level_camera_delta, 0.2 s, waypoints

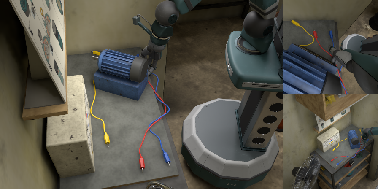R -3 709 742, -51 64 -57, 31 76 58, 0, tips 64 96 80, 23 80 104, 6 89 110. Base. Camera 781, 0 74 67, 100 0 0

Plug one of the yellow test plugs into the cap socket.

R501499483499498501500t500501499i500499500m499495501 B500500500
